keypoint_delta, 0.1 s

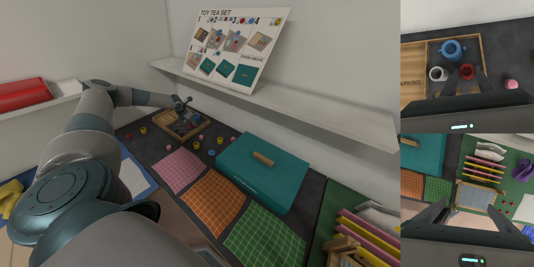R 474 245 -2, 0 100 0, 79 0 -62, 128. L -55 594 761, 33 87 37, 75 0 -66, 47. Base. Head 38 42. Camera 1392, 0 67 74, 100 0 0

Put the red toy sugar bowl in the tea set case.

R500500500500500500500500500 L500500501511501488489501509 B500500500 E499500
